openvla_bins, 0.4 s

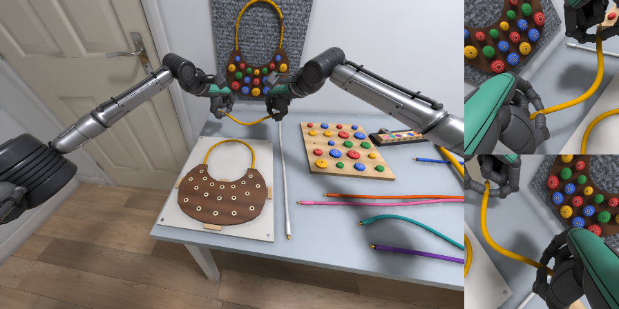R 132 -120 545, -3 67 74, -31 -71 63, 0, tips 17 39 105, 19 56 107, 6 45 63, -10 43 56, -22 41 51. L -22 -130 569, 15 68 72, -56 66 -51, 0, tips 15 -38 105, 19 -55 108, 6 -45 62, -10 -43 56, -22 -41 51. Base. Head 10 27. Camera 380, -5 -72 -69

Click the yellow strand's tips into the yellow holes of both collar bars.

129 140 115 147 77 110 0 128 128 128 128 128 128 128 128 128 128 128 128 128 128 128 143 140 113 146 183 143 0 128 127 128 128 128 128 128 128 128 128 128 128 128 128 128 128 128 128 128 128
